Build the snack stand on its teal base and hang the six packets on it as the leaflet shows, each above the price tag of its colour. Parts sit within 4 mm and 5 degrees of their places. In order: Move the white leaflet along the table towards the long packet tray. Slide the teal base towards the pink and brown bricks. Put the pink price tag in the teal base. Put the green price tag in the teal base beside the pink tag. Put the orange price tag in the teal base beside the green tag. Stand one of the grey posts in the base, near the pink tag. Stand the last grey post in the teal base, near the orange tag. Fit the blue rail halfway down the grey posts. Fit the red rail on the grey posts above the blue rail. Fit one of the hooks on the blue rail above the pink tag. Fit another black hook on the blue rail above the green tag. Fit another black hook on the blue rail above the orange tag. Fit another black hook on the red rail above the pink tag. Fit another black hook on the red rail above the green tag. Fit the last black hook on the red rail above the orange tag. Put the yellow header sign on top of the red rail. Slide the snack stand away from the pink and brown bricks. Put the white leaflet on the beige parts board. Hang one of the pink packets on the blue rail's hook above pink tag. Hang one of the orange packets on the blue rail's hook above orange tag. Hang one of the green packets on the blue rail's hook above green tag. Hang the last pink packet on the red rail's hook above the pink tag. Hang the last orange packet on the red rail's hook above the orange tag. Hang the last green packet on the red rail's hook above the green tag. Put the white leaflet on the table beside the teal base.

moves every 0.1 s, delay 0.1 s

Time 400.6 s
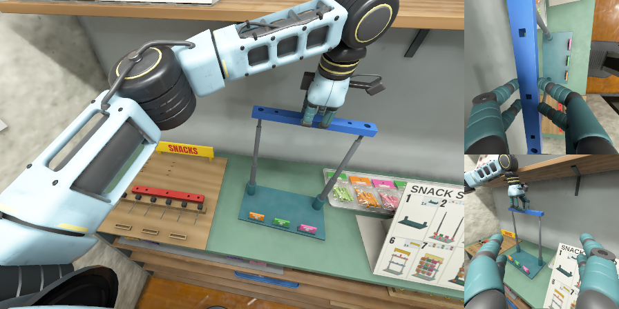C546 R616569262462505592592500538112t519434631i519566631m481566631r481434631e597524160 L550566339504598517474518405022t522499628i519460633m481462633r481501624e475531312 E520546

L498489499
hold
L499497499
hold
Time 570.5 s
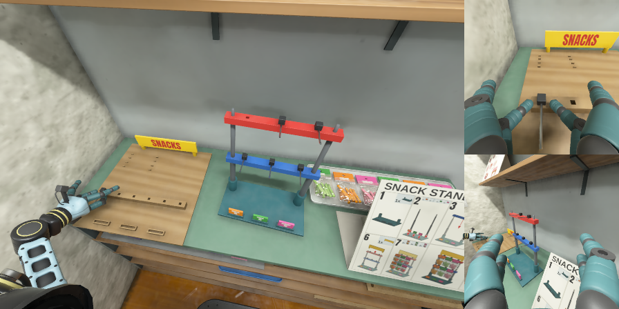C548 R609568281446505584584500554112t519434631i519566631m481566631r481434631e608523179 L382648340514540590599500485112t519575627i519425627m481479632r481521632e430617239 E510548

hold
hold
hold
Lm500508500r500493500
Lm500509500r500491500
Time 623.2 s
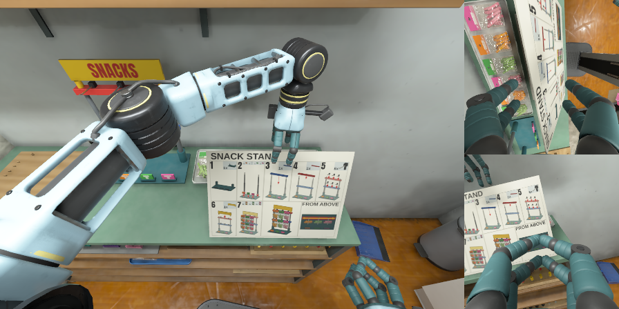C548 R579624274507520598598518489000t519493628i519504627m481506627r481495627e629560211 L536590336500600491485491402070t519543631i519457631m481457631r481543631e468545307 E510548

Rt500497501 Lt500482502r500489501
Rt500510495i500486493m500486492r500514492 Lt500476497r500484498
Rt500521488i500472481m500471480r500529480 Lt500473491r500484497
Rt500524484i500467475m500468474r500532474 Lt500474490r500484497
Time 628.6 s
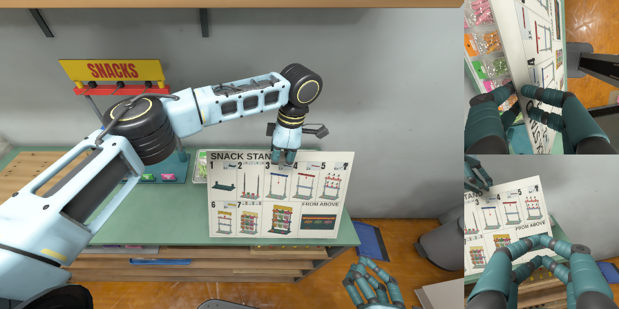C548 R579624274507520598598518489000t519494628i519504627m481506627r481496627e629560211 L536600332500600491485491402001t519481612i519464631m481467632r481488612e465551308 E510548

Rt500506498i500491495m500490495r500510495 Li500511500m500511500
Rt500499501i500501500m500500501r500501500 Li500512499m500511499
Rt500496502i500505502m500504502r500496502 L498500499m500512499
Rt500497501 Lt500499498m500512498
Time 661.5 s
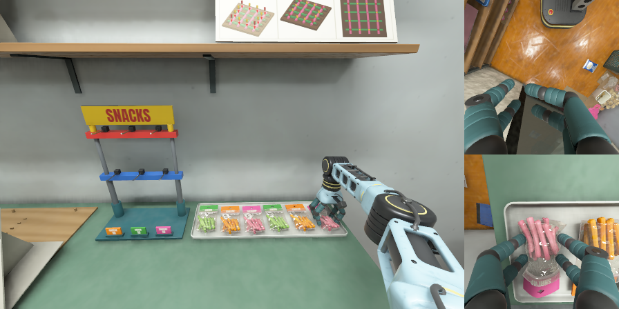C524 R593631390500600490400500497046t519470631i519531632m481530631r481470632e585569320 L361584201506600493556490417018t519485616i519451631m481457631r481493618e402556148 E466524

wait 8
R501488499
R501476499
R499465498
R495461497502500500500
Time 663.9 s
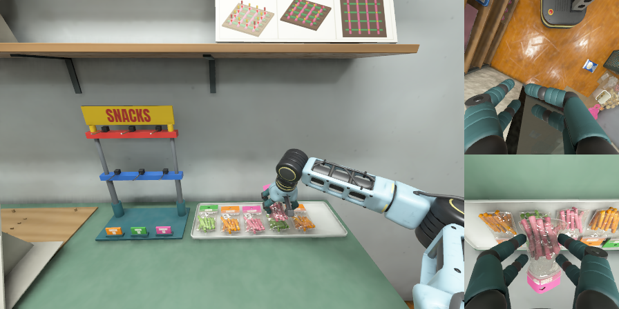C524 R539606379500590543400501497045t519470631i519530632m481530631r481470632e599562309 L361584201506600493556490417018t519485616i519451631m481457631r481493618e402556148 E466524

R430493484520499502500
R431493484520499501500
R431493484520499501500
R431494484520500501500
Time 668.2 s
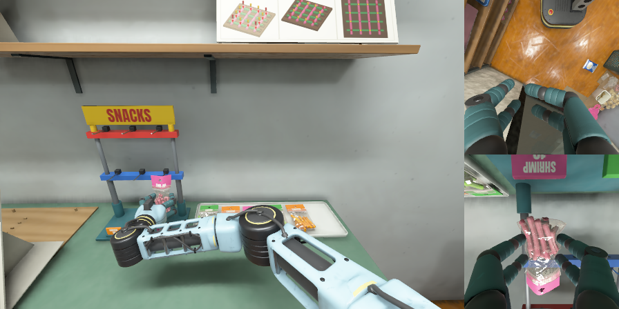C524 R443603380497520598400500497045t519470631i519530632m481530631r481470632e520577321 L362585201506600493556490417018t519485616i519451631m481457631r481493618e403556148 E466524

R502503513503500500500
R501502514
R501501514502499500500
R501501514
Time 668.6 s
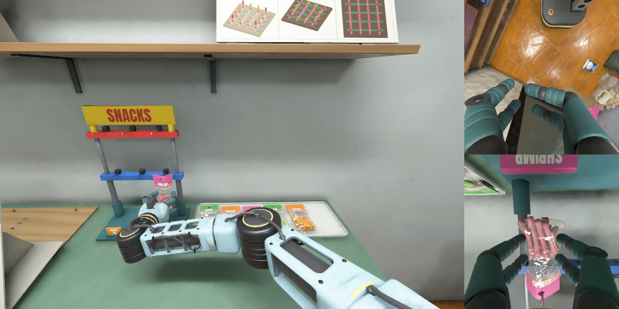C524 R443604385497516599400500497045t519470631i519530632m481530631r481470632e519578320 L362585201506600493556490417018t519485616i519451631m481457631r481493618e403556148 E466524

R501501514502500500500
R501501514
R501500512501500501500
R501500508
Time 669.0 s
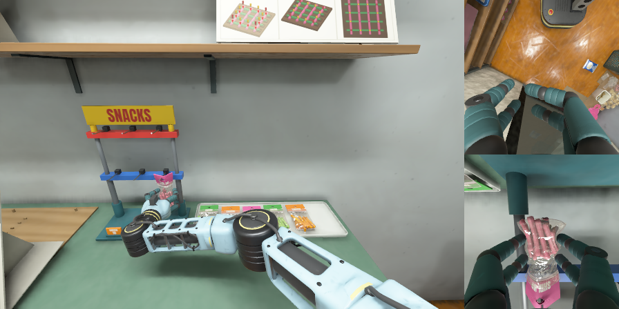C524 R443604390497514599400500497045t519470631i519530632m481530631r481470632e517578319 L362585201506600493556490417018t519485616i519451631m481457631r481493618e403556148 E466524

hold
R502499501
hold
hold
hold
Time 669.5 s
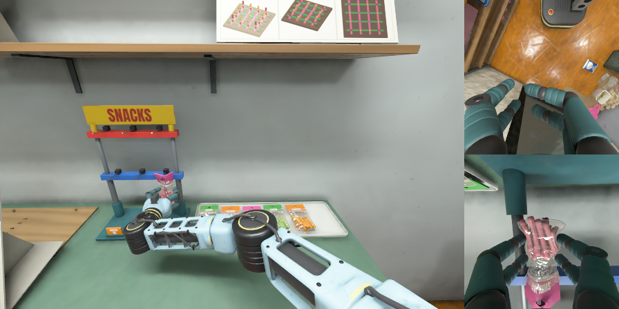C524 R443604392497514599400499497045t519470631i519530632m481530631r481470632e517578318 L362585201506600493556490417018t519485616i519451631m481457631r481493618e403556148 E466524

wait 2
Rt500491500i500510500m500509500r500490500
Rt500486500i500514500m500514500r500486500
Rm500514500
Rr500485499
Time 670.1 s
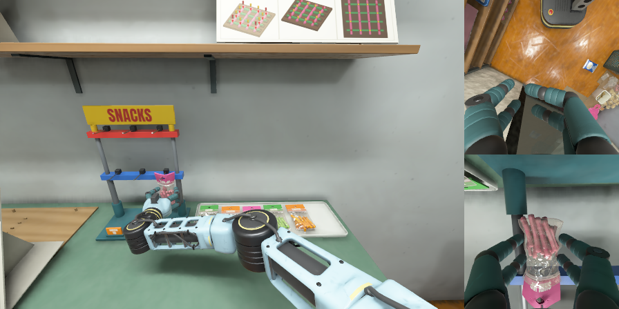C524 R443604392497514599400499497057t519463632i519536632m481535632r481466632e517578318 L362585201506600493556490417018t519485616i519451631m481457631r481493618e403556148 E466524

Rr500484498
Rr500492499
Rr500500499
Rr500505501
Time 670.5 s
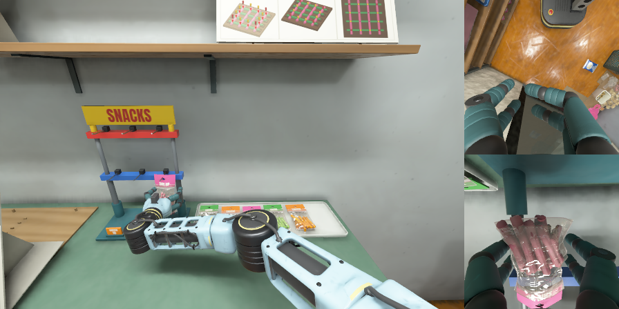C524 R443604392497514599400499497072t519456631i519544632m481544632r481450631e517578318 L362584201506600493556490417018t519485616i519451631m481457631r481493618e403556148 E466524

hold
Rr500504501
Rr500502500
hold
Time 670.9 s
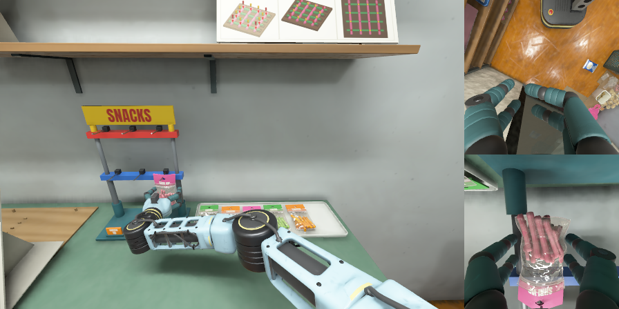C524 R443604392497514599400499497072t519456631i519544632m481544632r481454631e517578318 L362585201506600493556490417018t519485616i519451631m481457631r481493618e403556148 E466524

hold
hold
hold
hold
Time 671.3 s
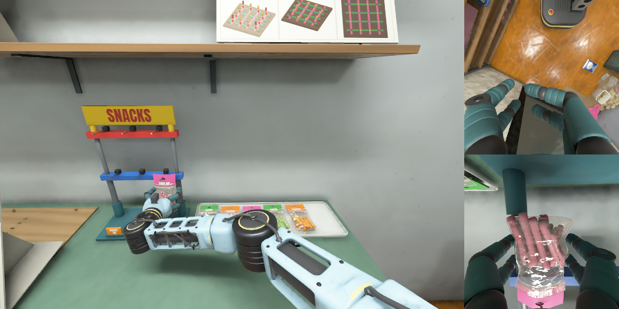C524 R443604392497514599400499497072t519456631i519544632m481544632r481455631e517578318 L362585201506600493556490417018t519485616i519451631m481457631r481493618e403556148 E466524

hold
hold
hold
hold
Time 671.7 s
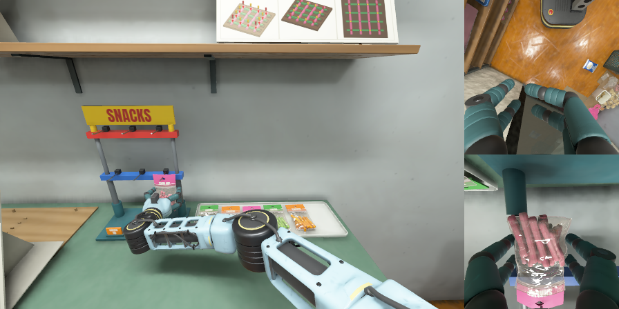C524 R443604392497514599400499497072t519456631i519544632m481544632r481456631e517578318 L362585201506600493556490417018t519485616i519451631m481457631r481493618e403556148 E466524

hold
hold
hold
hold
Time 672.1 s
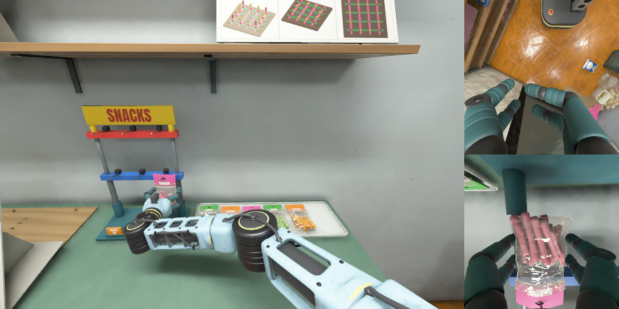C524 R443604392497514599400499497072t519456631i519544632m481544632r481456631e517578318 L362585201506600493556490417018t519485616i519451631m481457631r481493618e403556148 E466524

R502498487t500491500i500508500m500508500r500492500e502497502
R505496475e508496506
R517495468496500500500e523495513
R532495469492500499500e537494518
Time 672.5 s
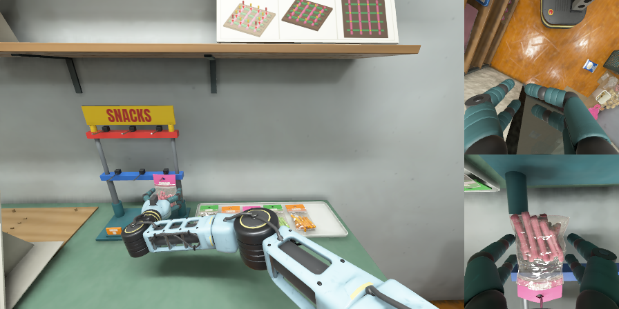C524 R443604388497514599400499497083t518450632i519549632m481549632r481451631e518577319 L362585201506600493556490417018t519485616i519451631m481457631r481493618e403556148 E466524

R552496480486500499500
R568498492481500499500
R577499501479501499500
R580499503478501499500
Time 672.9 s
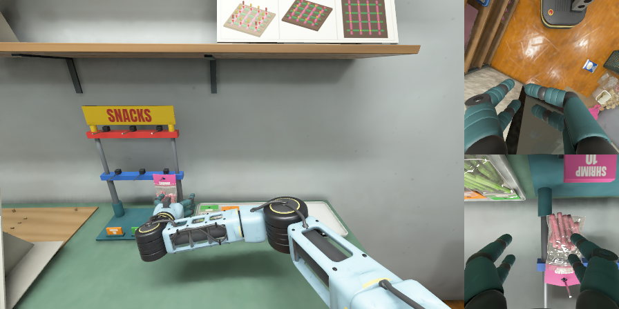C524 R459603380496529596400500495088t518447631i519552632m481552632r481448631e537575327 L362585201506600493556490417018t519485616i519451631m481457631r481493618e403556148 E466524

R580499503478501499500e577485498
R580499503477500499500e573481491
R580499503477501499500
R580500503477501499500
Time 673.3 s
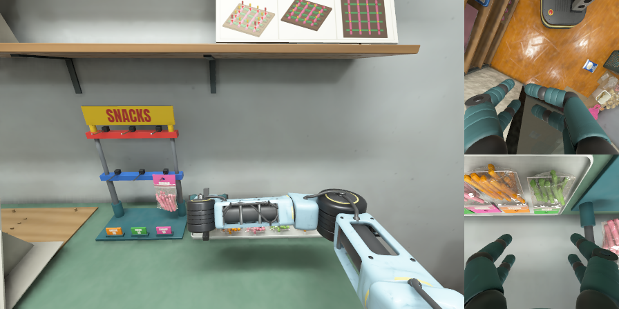C524 R487604381496554584400500495088t518447631i519552632m481552632r481448631e565570328 L361585201506600493556490417018t519485616i519451631m481457631r481493618e402556148 E466524

R579500503477500499500
R579500503477500499500
R579500503477500499500
R580500503477500499500
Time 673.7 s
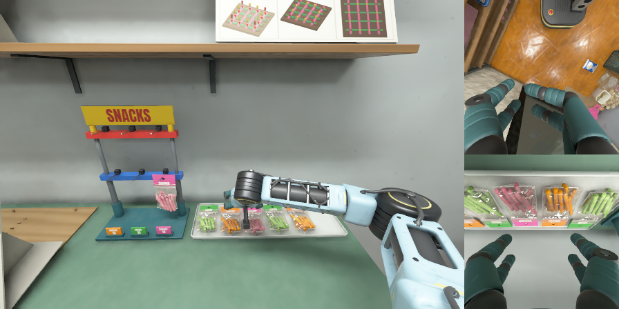C524 R515605382497575566400500495088t518447631i519552632m481552632r481448631e588564318 L361584201506600493556490417018t519485616i519451631m481457631r481493618e402556148 E466524

R580500503477500499500
R579499503477500499500
R579500503477500499500
R579500504477500499500
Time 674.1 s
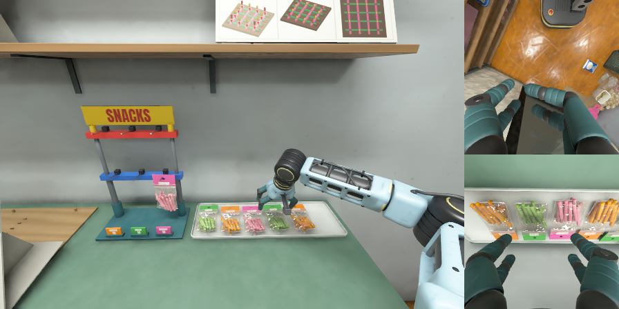C524 R543605383498590543400501495088t518447631i519552632m481552632r481448631e601561308 L361584201506600493556490417018t519485616i519451631m481457631r481493618e402556148 E466524

R579501503477500499500
R578501503477500499500
R577501503478500498500
R573501503479500498500
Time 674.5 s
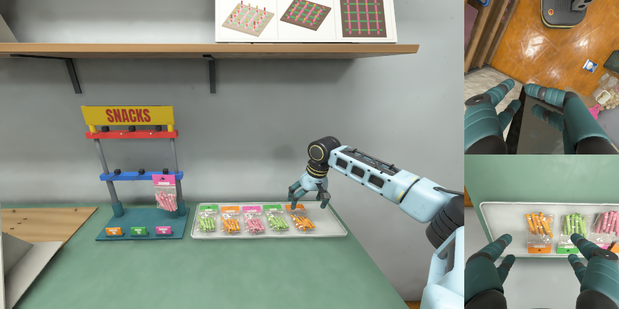C524 R572606384499599515400500494088t518447631i519552632m481552632r481448631e602560306 L361584201506600493556490417018t519485616i519451631m481457631r481493618e402556148 E466524

R560501502483500498500
R545501500487500499500
R526500499
R511499499497500498500
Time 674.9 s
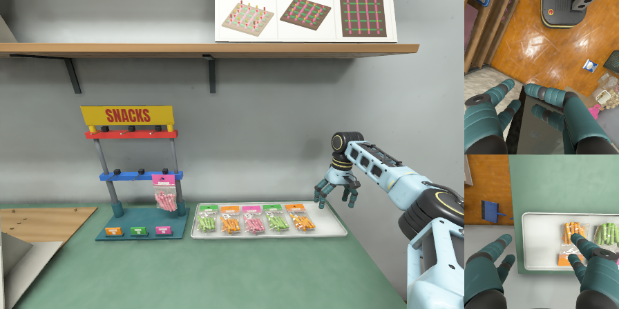C524 R594606385500600493400499494088t518447631i519552632m481552632r481448631e595561313 L361584201506600493556490417018t519485616i519451631m481457631r481493618e402556148 E466524

R503499499
hold
hold
R501500499500500500500
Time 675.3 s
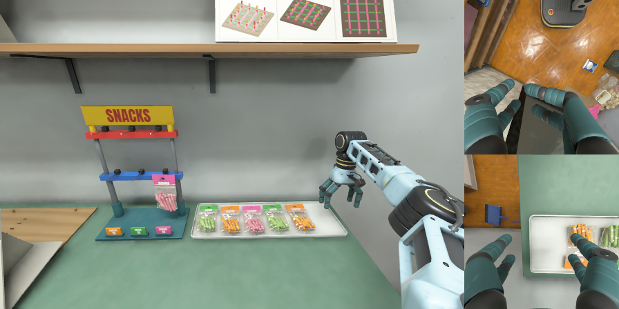C524 R597606385501599490400500494088t518447631i519552632m481552632r481448631e593561315 L361584201506600493556490417018t519485616i519451631m481457631r481493618e402556148 E466524

hold
hold
R500499499 B502503500
B508512499
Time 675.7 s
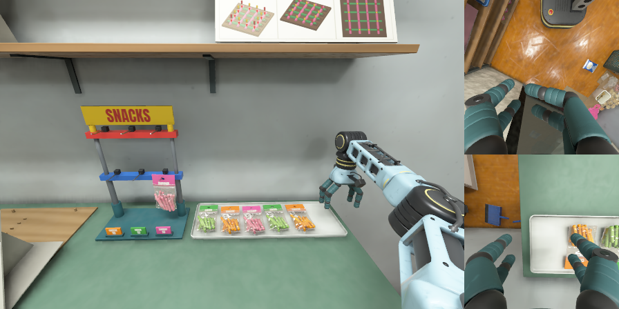C524 R597607385501599490400500494088t518447631i519552632m481552632r481448631e593561315 L361584201506600493556490417018t519485616i519451631m481457631r481493618e402556148 E466524

B516526498
B522537498
B526542498
B526542497
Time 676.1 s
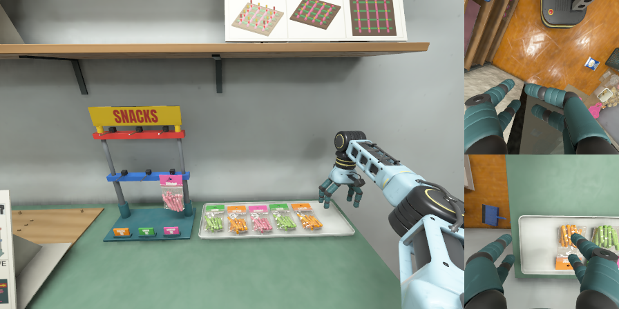C524 R596607385501599490400500494088t518447631i519552632m481552632r481448631e591561314 L360584201506600493556491417018t519485616i519451631m481457631r481493618e400556148 E466524

B521535497
B514523499
hold
hold
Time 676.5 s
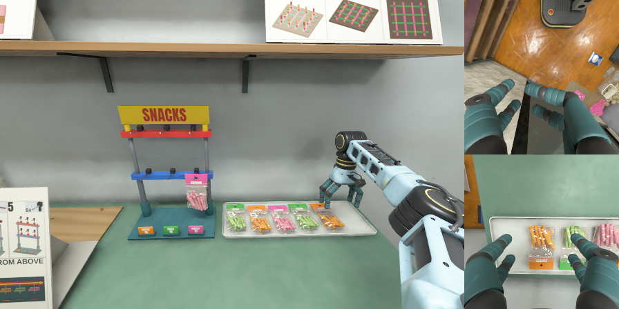C524 R598606385502599490400501494088t518447631i519552632m481552632r481448631e596561315 L362585201507599493555490417018t519485616i519451631m481457631r481493618e404556148 E466524

hold
hold
hold
hold
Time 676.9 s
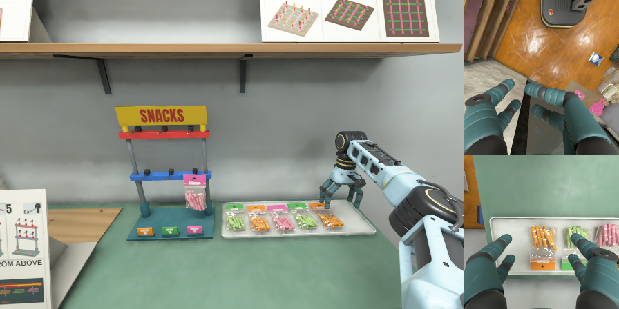C524 R597607385501599490400500494088t518447631i519552632m481552632r481448631e592561315 L361584201506600493556491417018t519485616i519451631m481457631r481493618e401556148 E466524

hold
hold
hold
hold
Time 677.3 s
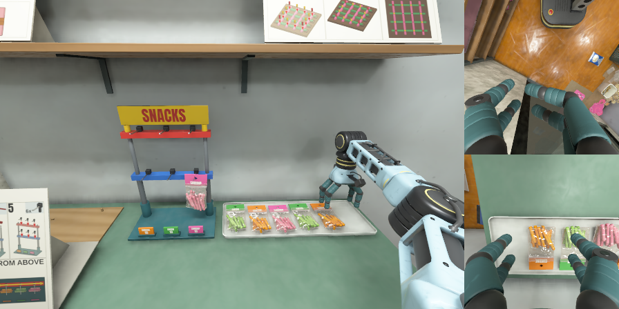C524 R597606385501599490400500494088t518447631i519552632m481552632r481448631e593561315 L361584201506600493556490417018t519485616i519451631m481457631r481493618e402556148 E466524

hold
hold
hold
R501509505
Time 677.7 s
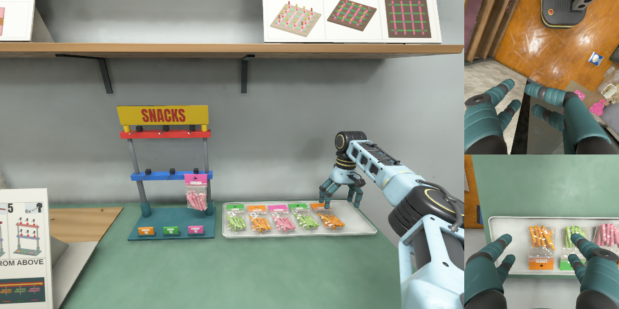C524 R597606385501599490400500494088t518447631i519552632m481552632r481448631e593561315 L361584201506600493556490417018t519485616i519451631m481457631r481493618e402556148 E466524

R501518511500501500500
R500524515
R500523515500501500500
R500515509
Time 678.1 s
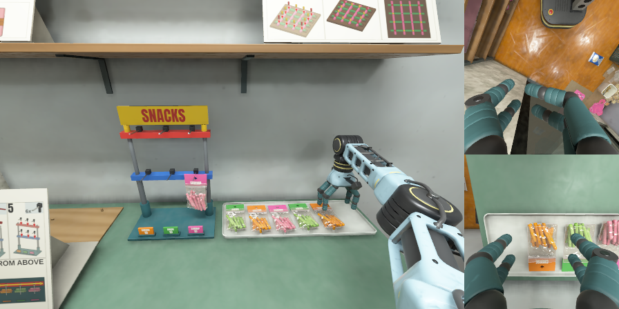C524 R597612388501599489400500495088t518447631i519552632m481552632r481448631e588562318 L361584201506600493556490417018t519485616i519451631m481457631r481493618e402556148 E466524

R500506504
hold
hold
hold
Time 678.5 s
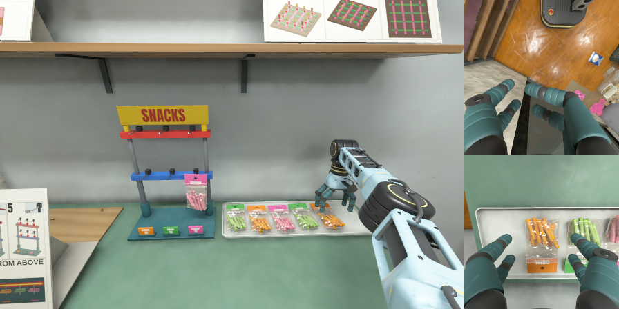C524 R597616391501599489400500495088t518447631i519552632m481552632r481448631e582563322 L361584201506600493556490417018t519485616i519451631m481457631r481493618e402556148 E466524

hold
hold
hold
hold
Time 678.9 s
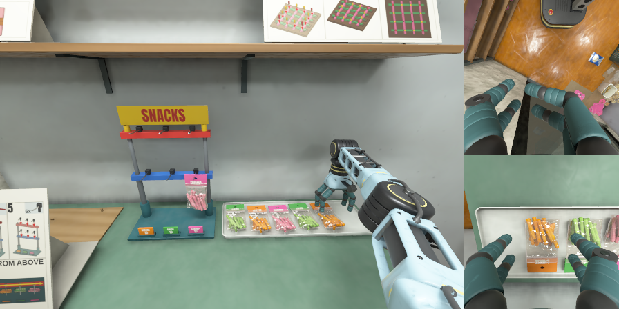C524 R597616391501599489400500495088t518447631i519552632m481552632r481448631e582563322 L361584201506600493556490417018t519485616i519451631m481457631r481493618e402556148 E466524

hold
R500499498
R499499497
hold
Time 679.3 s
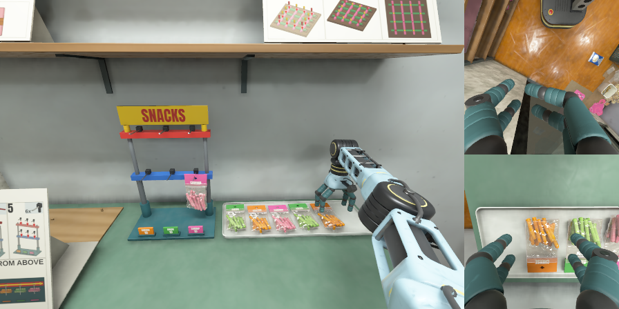C524 R597616391501599489400500495088t518447631i519552632m481552632r481448631e583563321 L361584201506600493556490417018t519485616i519451631m481457631r481493618e402556148 E466524

hold
hold
hold
R501512500
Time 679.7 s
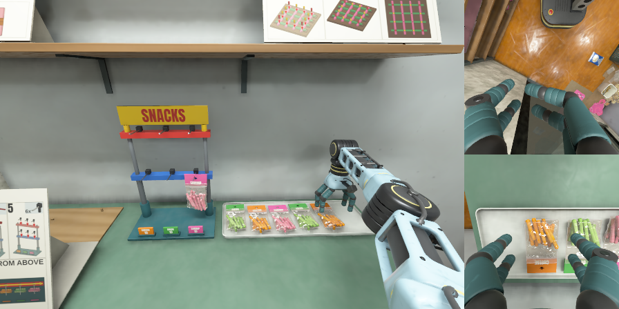C524 R597616390501599489400500495088t518447631i519552632m481552632r481448631e584563321 L361584201506600493556490417018t519485616i519451631m481457631r481493618e402556148 E466524

R502523500
R502530500
R501529500501500501500
R500525499
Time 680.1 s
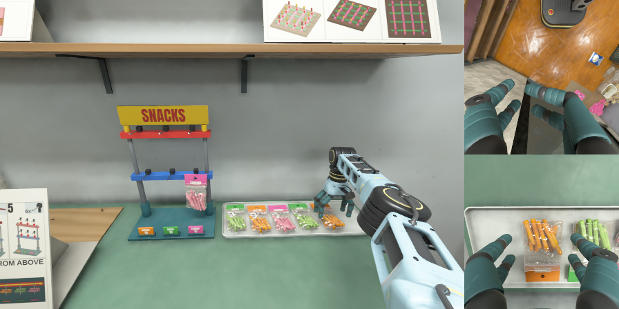C524 R597624391501599489400500495088t518447631i519552632m481552632r481448631e582566321 L361584201506600493556490417018t519485616i519451631m481457631r481493618e402556148 E466524

R501520499
R501512499
hold
hold
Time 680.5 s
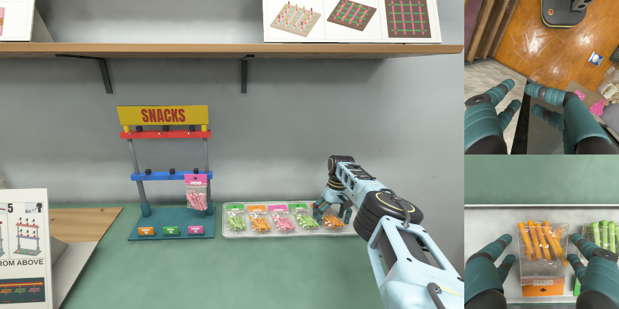C524 R598631391500599490400499495088t518447631i519552632m481552632r481448631e581569322 L361584201506600493556490417018t519485616i519451631m481457631r481493618e402556148 E466524

hold
Rt500508500i500493500m500493500r500508500
Rt500524500i500483501m500483501r500517501
Ri500483501m500483501r500517501
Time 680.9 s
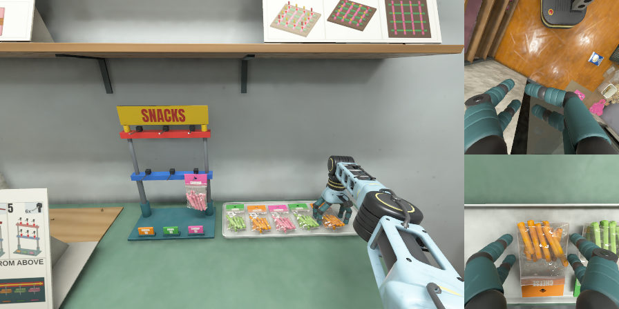C524 R598631391500600490400499495082t518451632i519549632m481549632r481451631e581569322 L361584201506600493556490417018t519485616i519451631m481457631r481493618e402556148 E466524

Ri500484500m500483500r500517500
Ri500488499m500488499r500512499
hold
Ri500493499m500494499
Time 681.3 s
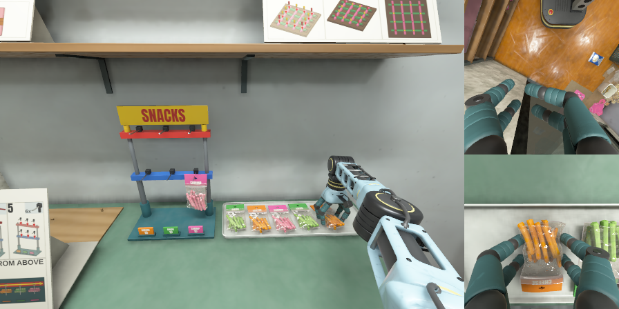C524 R598631391500600490400499495049t518469632i519534632m481533632r481467632e581569322 L361584201506600493556490417018t519485616i519451631m481457631r481493618e402556148 E466524

hold
hold
hold
hold
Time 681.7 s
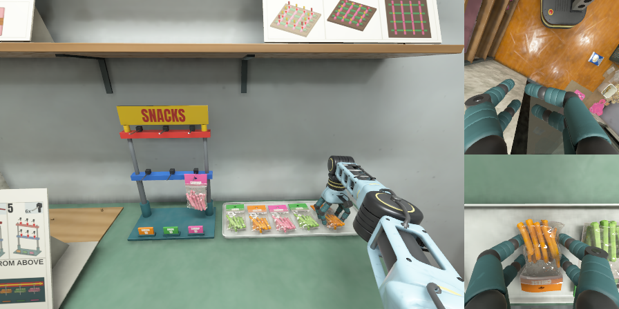C524 R598631391500600490400499495045t518470632i519531632m481531632r481469631e581569322 L361584201506600493556490417018t519485616i519451631m481457631r481493618e402556148 E466524

hold
hold
hold
hold
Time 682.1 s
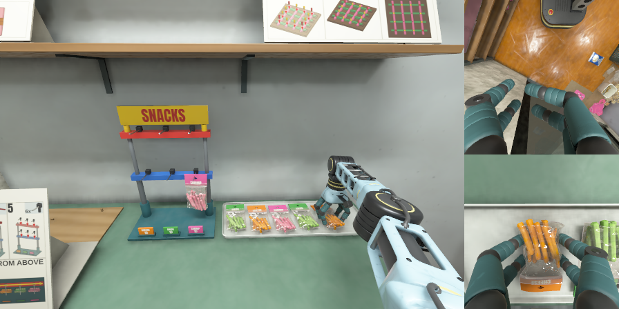C524 R598631391500600490400499495045t518470632i519531632m481531632r481469631e581569322 L361584201506600493556490417018t519485616i519451631m481457631r481493618e402556148 E466524

R500488499
R500476499
R499465498
R495461497
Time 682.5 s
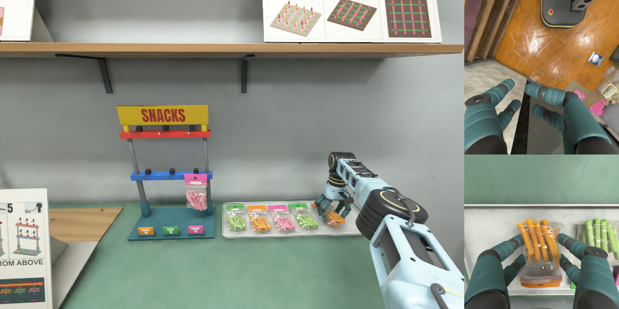C524 R597626391500600490400499495045t518470632i519530632m481531631r481469631e582567321 L361584201506600493556490417018t519485616i519451631m481457631r481493618e402556148 E466524

R483461494
R469465490
R453474486501500500500
R441483483503500500500
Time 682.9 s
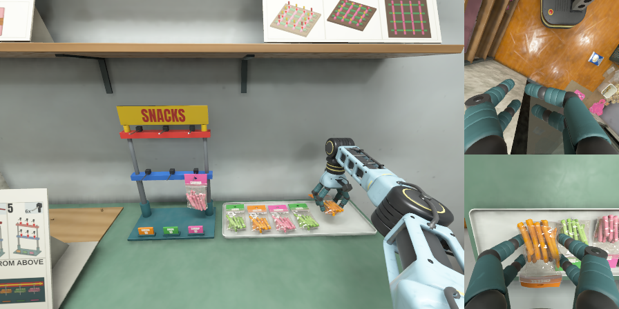C524 R590612389500600491400500495045t518470632i519530632m481530631r481469631e588564318 L361584201506600493556490417018t519485616i519451631m481457631r481493618e402556148 E466524

R434489481509500501500
R432491480514500502500
R432491479520501502500
R432491478524500503500
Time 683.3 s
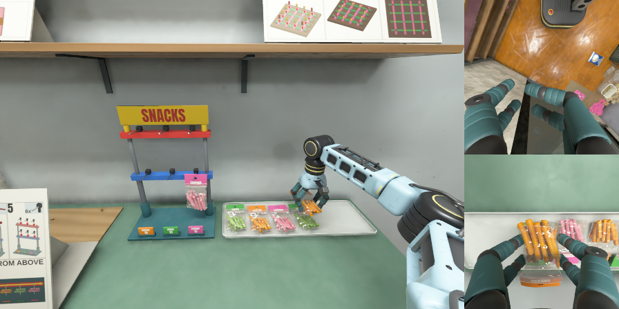C524 R567608383501600504400501495044t518470632i519530632m481530631r481469631e596563312 L361584201506600492556490417018t519485616i519451631m481457631r481493618e402556148 E466524

R433492479527500503500
R434493479528500503500
R436494480529500503500
R436494480529499503500
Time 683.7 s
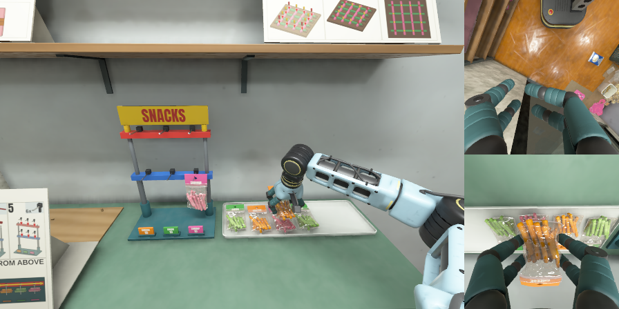C524 R543605377500593538400502497044t518470632i519530632m481530631r481469631e601561307 L361584201506600493556490417018t519485616i519451631m481457631r481493618e402556148 E466524

R436494481529499503500e485508516
R436493481529499502500e476512524
R435493482529499502500
R435493482529499502500
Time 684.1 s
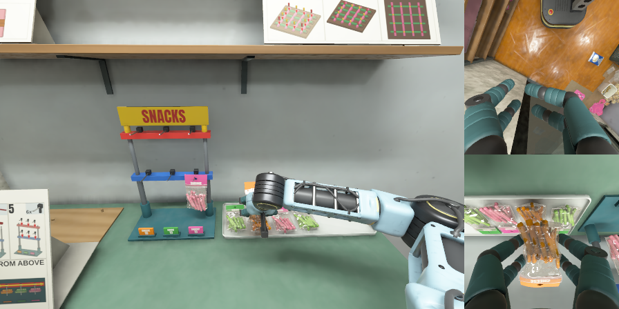C524 R520603371498573568400501496044t518470632i519530632m481530631r481469631e596564312 L361585201506600493556490417018t519485616i519451631m481457631r481493618e402556148 E466524

R433493483527499502500
R432494485525500502500
R431495488520500502500e429522524
R431497490516500501500
